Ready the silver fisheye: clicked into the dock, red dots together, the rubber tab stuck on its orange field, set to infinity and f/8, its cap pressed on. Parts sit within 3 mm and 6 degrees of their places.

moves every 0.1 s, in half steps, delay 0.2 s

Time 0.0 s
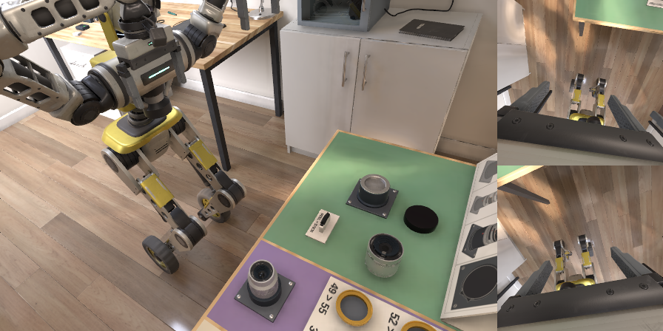C542 R443580406500600500437500422110e377538380 L500564456500600500438500422110e489532523

hold
B504500498
B514500491
B527500483
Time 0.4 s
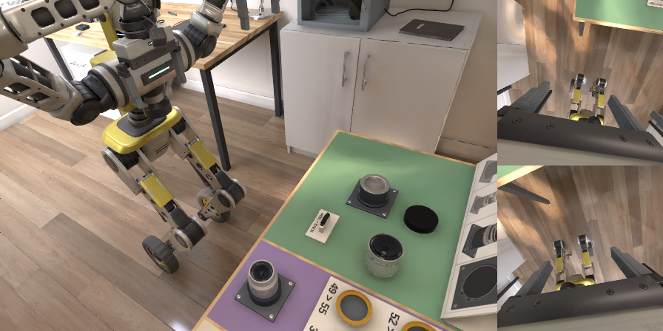C542 R443580406500600500437500422110e377538380 L500564455500600500437500422110e490532523

B540499475
B550498468
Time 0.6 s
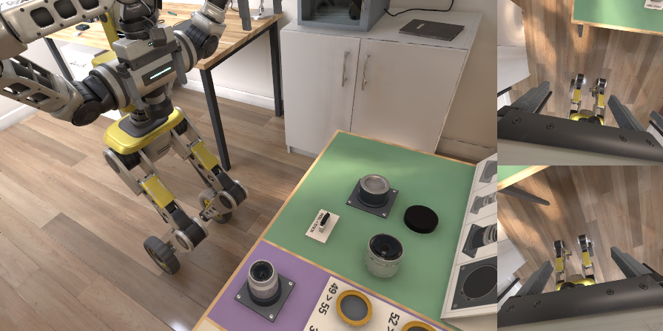C542 R445580404500600500436500423110e378538379 L502564452500600500436500423110e491532521

B558498464
B562498461
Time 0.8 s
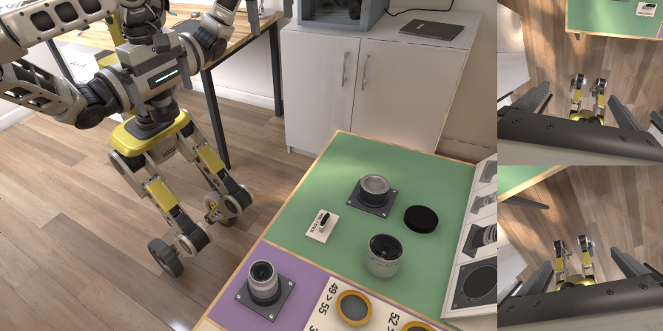C542 R450580393500600500432500427110e382538371 L510564438500600500432500427110e504532506

L500500498 B562498461
R498500500 B559498462
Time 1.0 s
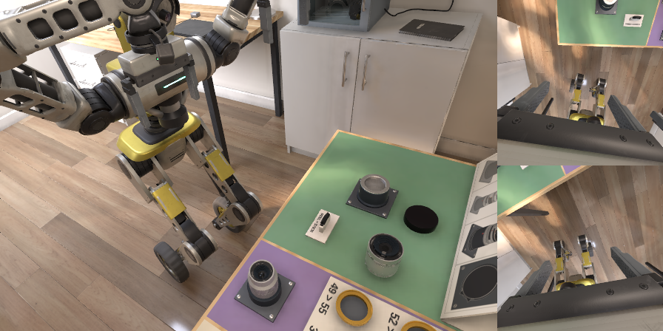C542 R455580381500600500428500431110e386538364 L518564423500600500428500431110e516532492

B554498466
B546498471
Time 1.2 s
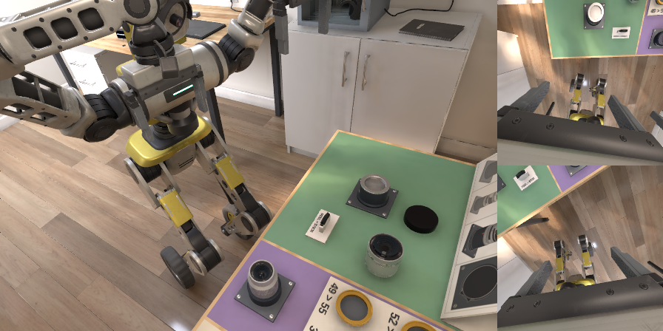C542 R459580370500600500424500435110e389538356 L524564408500600500424500435110e526532476

B535499478
B522500486
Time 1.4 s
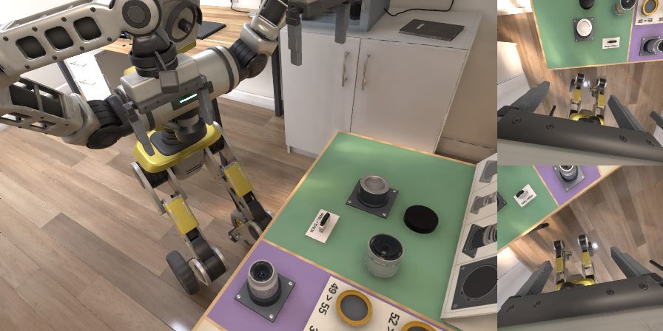C542 R462580362500600500421500438110e391538353 L528564398500600500422500438110e531532469

L499500504 B508500494
hold
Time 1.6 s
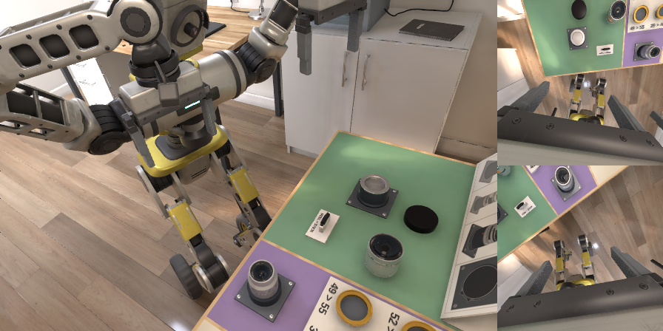C542 R463580356500600500420500440110e392538348 L531564389500600500420500440110e536532459

R500498502
hold
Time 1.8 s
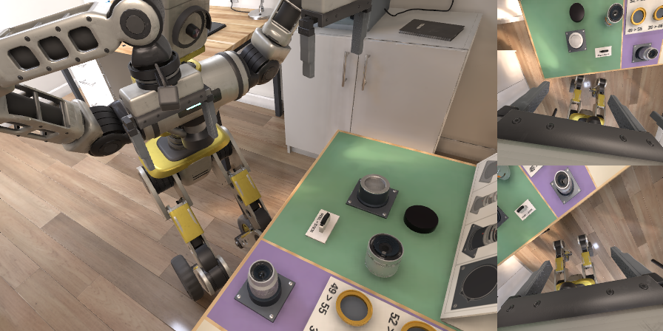C542 R463580355500600500419500441110e393538347 L531564388500600500419500441110e538532456

hold
hold
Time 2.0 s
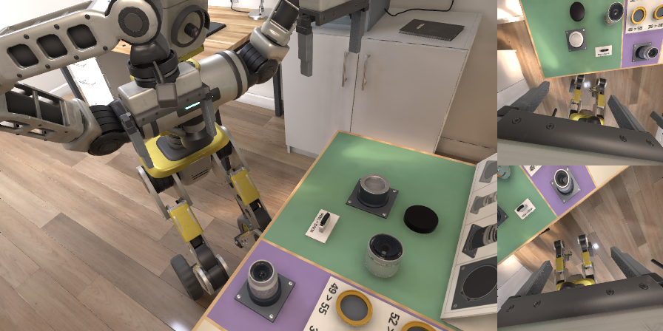C542 R463580356500600500419500441110e393538347 L531564389500600500420500441110e538532457

hold
R480500484 L506514479500500500480
R458500470 L509530457
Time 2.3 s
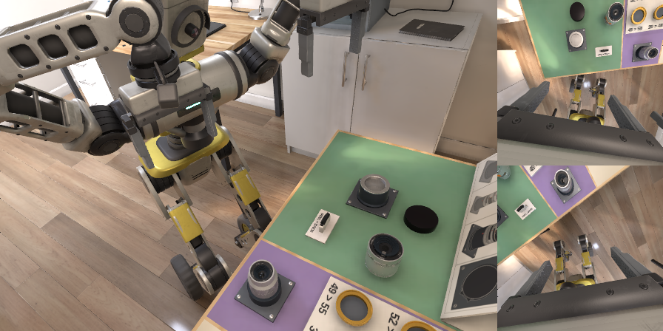C542 R463580356500600500419500441110e393538347 L531564389500600500420500441110e538532457

R444502458 L511544435
R437500453e443532492 L515552423e499512437
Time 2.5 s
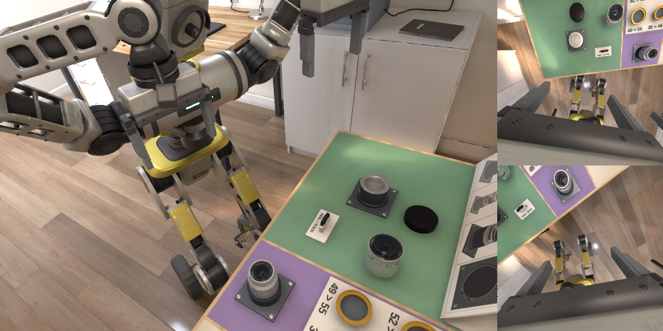C542 R462580355500600500419500441110e391539347 L531565387500600500420500441092e538532455

R434500450e442532496 L518556420e496516430
R433500452e446536495 L518556418e496522428
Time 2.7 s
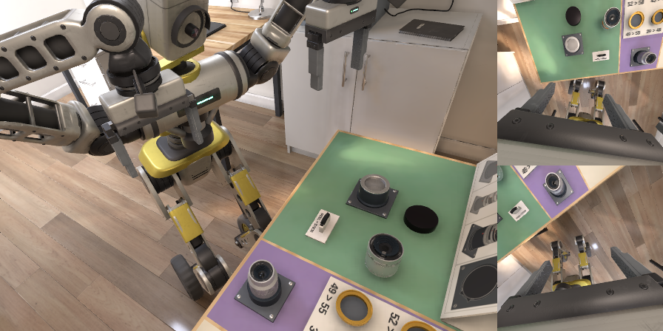C542 R454580349500600500419500441110e382544345 L533571378500600500420500441090e538534446

R444500460e458532495 L518556418
R459500468e470524497 L518556418
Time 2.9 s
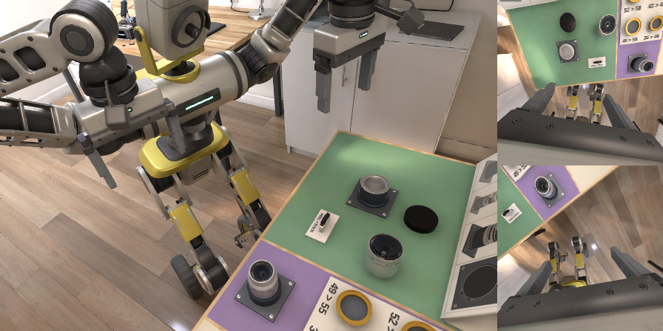C542 R448580345500600500419500441110e379546344 L534576371500600500420500441090e538535442

R477500482 L518556418
L518556418
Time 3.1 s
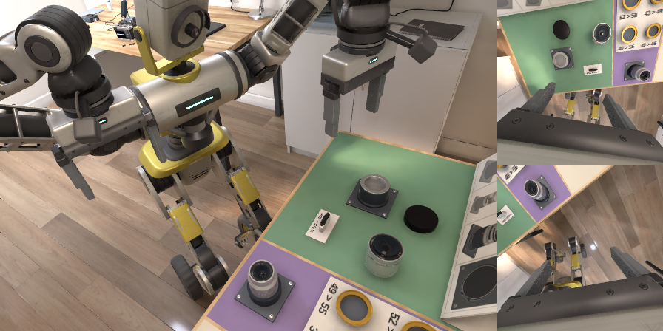C542 R442580340500600500419501441110e374550344 L536582362500600501420500441090e538538434

L518556418e488564417
L518556422498498500500
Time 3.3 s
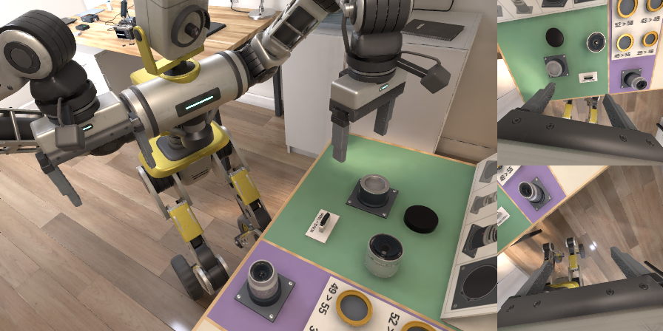C542 R439580338500600500419500441110e372552344 L538588354500600501420500441090e537542425

L516560434
L511562449
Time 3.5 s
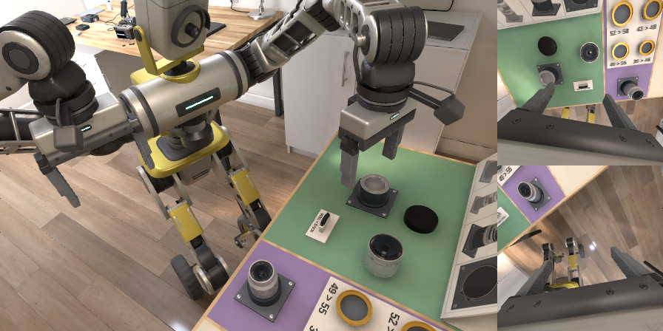C542 R439580338500600500419500441110e372552344 L540594345500600500420500441090e535549416

L507558469
L503548484
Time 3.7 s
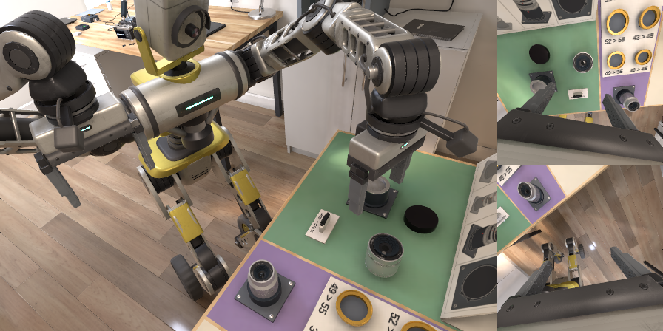C542 R439580338500600500419500441110e372552344 L542603336499600500420500440090e532559405

L501528494
hold
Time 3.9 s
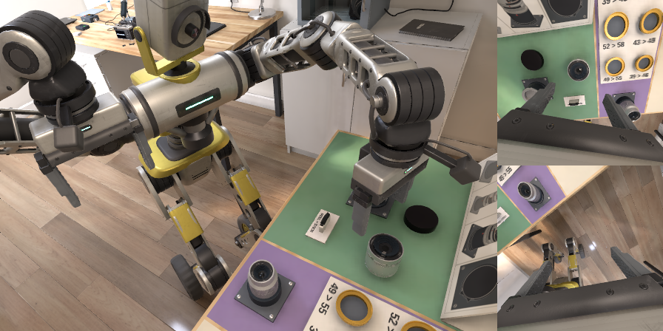C542 R439580338500600500419500441110e372552344 L543607333499600500420500440090e532561404

L500500500500500500500
hold
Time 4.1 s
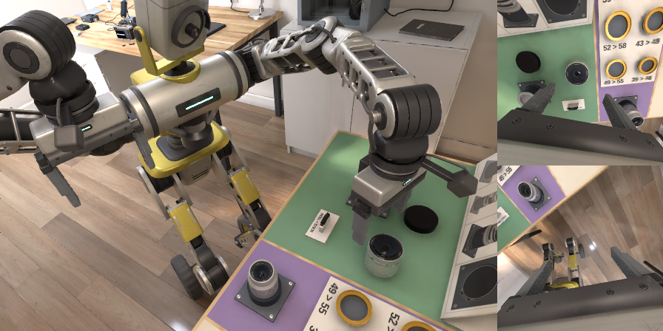C542 R439580338500600500419500441110e372552344 L543611333500600500420500440090e532563404

hold
L509516497500500500496
L517532495500500500490
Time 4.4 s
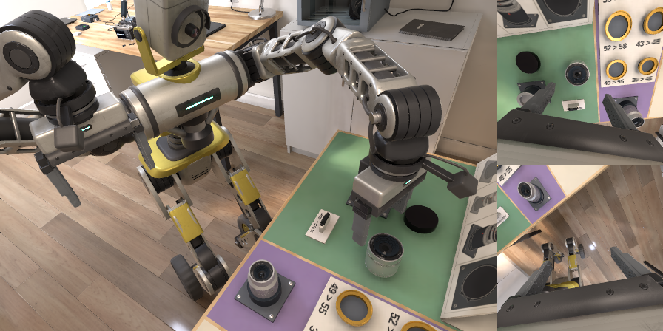C542 R439580338500600500419500441110e372552344 L543611333500600500420500440090e532563404

L519544493
L517546495
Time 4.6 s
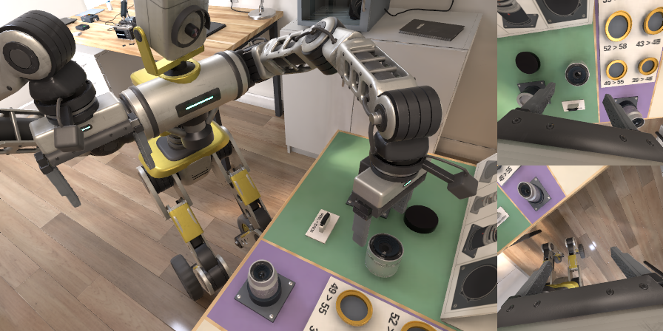C542 R439580338500600500419500441110e372552344 L543612333500600500420500440088e533563404

L511546496
L507542497
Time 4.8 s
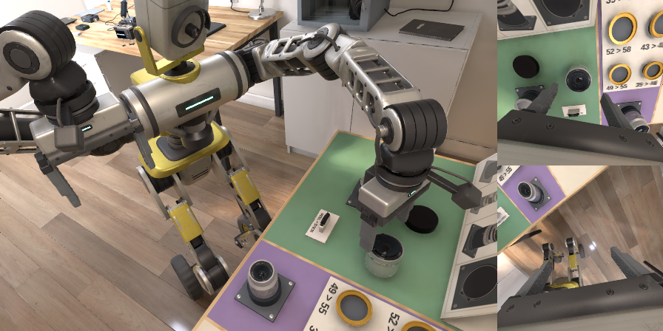C542 R439580338500600500419500441110e372552344 L546618332499600500420500440080e534568403

L502538498e514522500
L502532500e516520503
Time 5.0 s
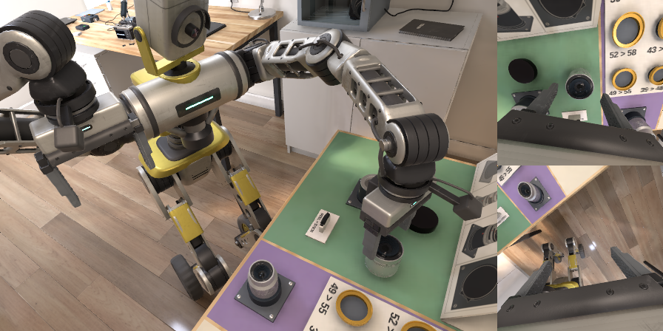C542 R439580338500600500419500441110e372552344 L547623331499600500420500440080e535570402

L500520500
hold
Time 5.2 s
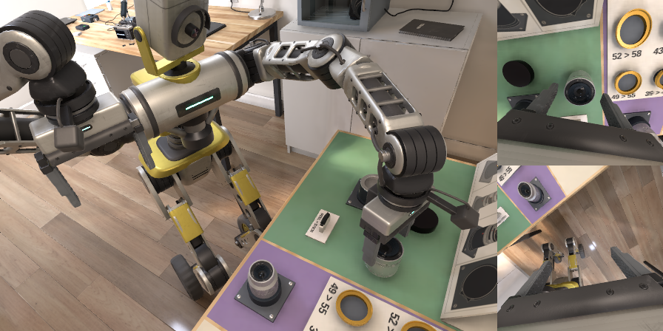C542 R439580338500600500419500441110e372552344 L547627331500600500420500440080e536572403

hold
L500500500500500500488
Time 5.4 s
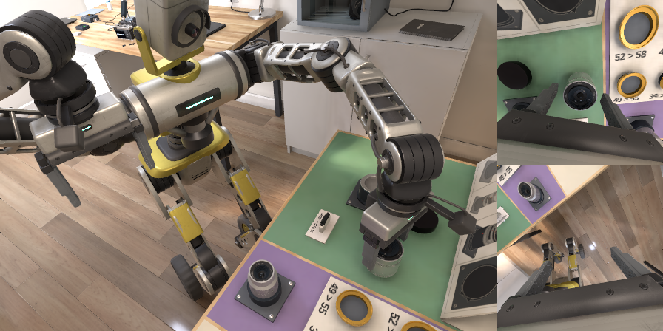C542 R439580338500600500419500441110e372552344 L547629331500600500420500440080e537572403

hold
hold
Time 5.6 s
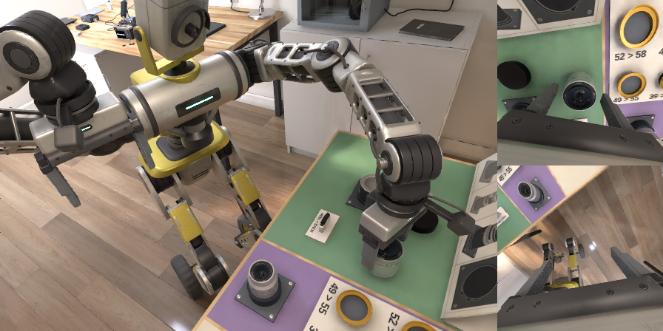C542 R439580338500600500419500441110e372552344 L547629331500600500420500440080e537572403

hold
L500500500500500500472
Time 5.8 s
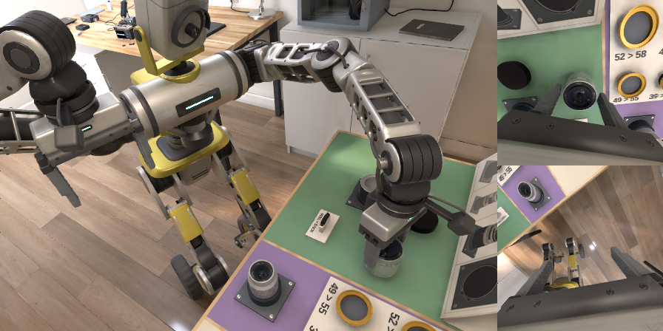C542 R439580338500600500419500441110e372552344 L547629331500600500420500440068e537572403

hold
L500500500
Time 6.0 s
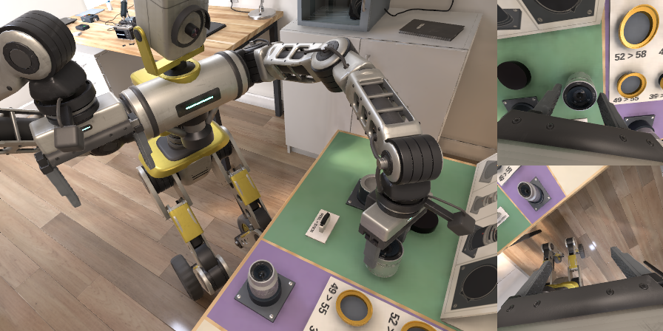C542 R439580338500600500419500441110e372552344 L547629331500600500420500440058e537572403

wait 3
L500474500500490500500
L501448504500476500500
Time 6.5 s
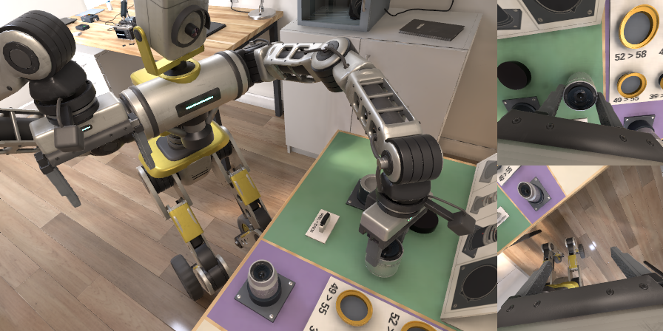C542 R439580338500600500419500441110e372552344 L547629331500600500420500440058e537572403

L502424521500462500500
L505420539500452500500
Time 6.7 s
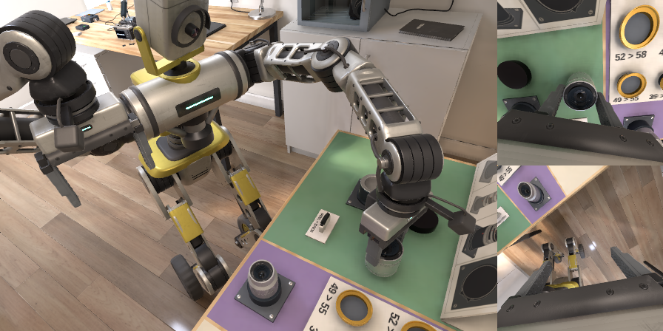C542 R439580338500600500419500441110e372552344 L547627331500600500422500438058e536572403

L513440565500448500500
L515470588500450500500
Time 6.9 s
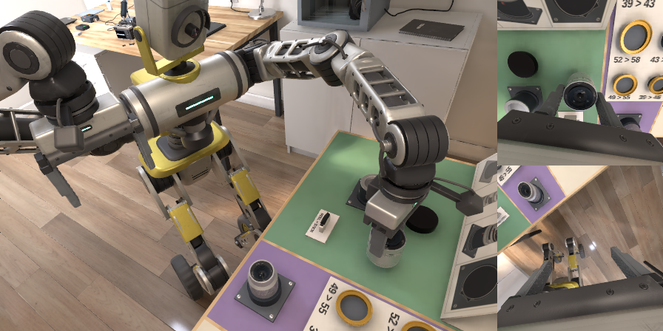C542 R439580338500600500419500441110e372552344 L547620333500600500431500428058e537568404

L515490598500452500500e553448603
L515498600500456502500e543458601
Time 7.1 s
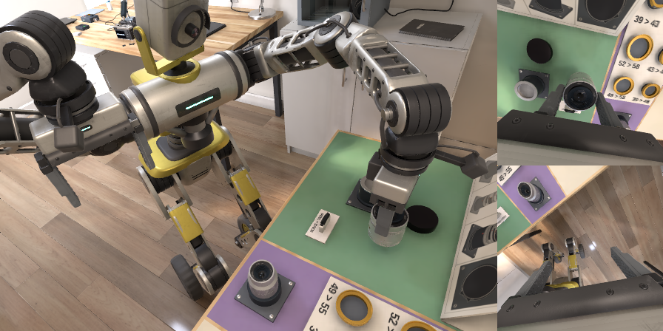C542 R439580338500600500419500441110e372552344 L549612339500600500447500415058e541561411

L515502600502458502500e544480599
L516504596502460500500e543498593
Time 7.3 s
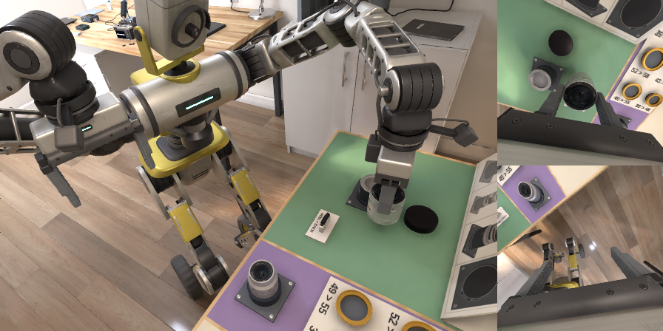C542 R439580338500600500419500441110e372552344 L550611350500600500463500407058e547555422

L513502577500466500500e529500576
L509500556500476500500
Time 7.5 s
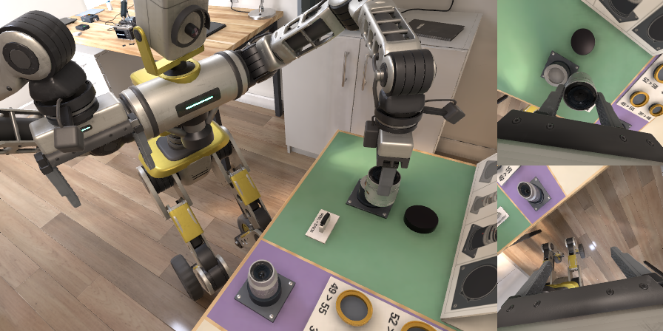C542 R439580338500600500419500441110e372552344 L553612364500600500482500402058e554553438

L505500529502488500500
L503500509
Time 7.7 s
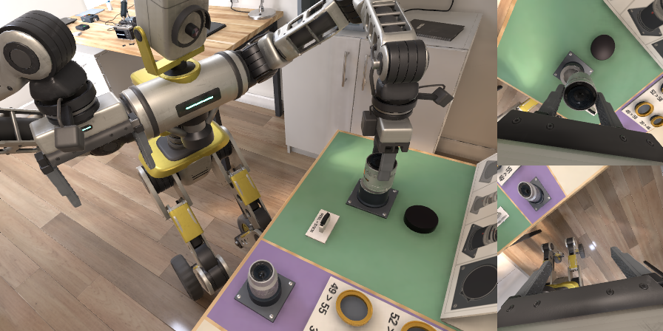C542 R439580338500600500419500441110e372552344 L554612371500600499493499400058e556553445

hold
L500498500500500500500
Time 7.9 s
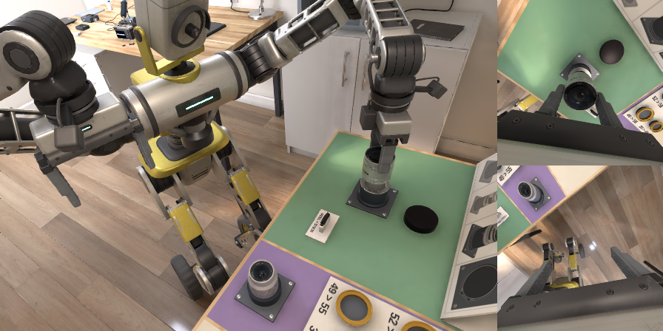C542 R439580338500600500419500441110e372552344 L554612374500600500497500400058e556553446

L500500500
L502510500500496500500e508512501
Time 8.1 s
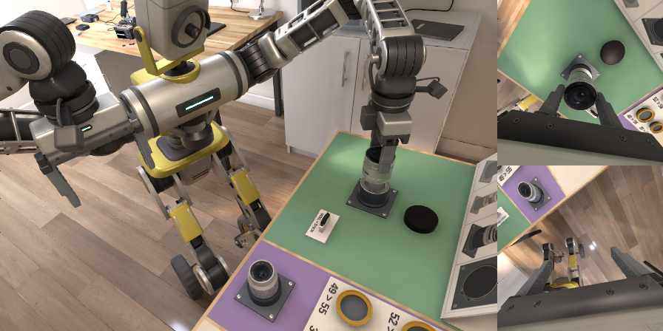C542 R439580338500600500419500441110e372552344 L554612374500600500497500400058e556553446

L502522500500494500500e514522500
L502524500
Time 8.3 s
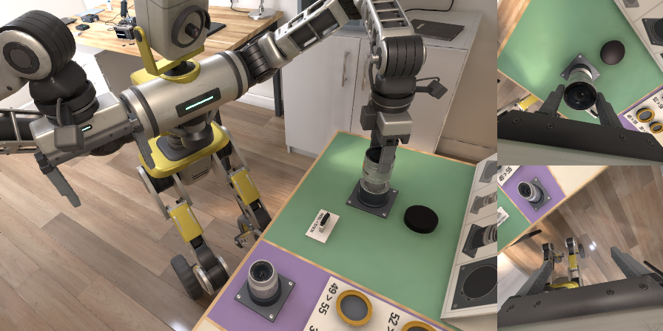C542 R439580338500600500419500441110e372552344 L554613374500600500498500400058e557554446

L500520500
L500520500
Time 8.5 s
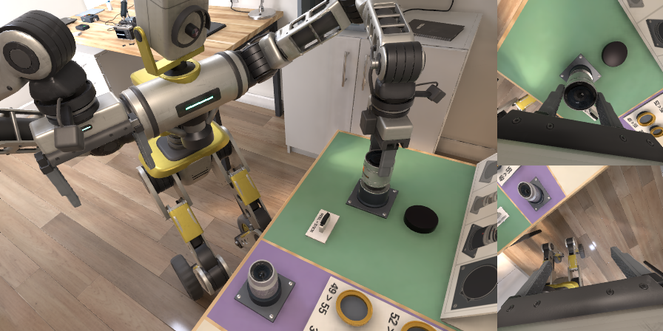C542 R439580338500600500419500441110e372552344 L555616374500600500499500400058e558555446

L500522500
L500522500
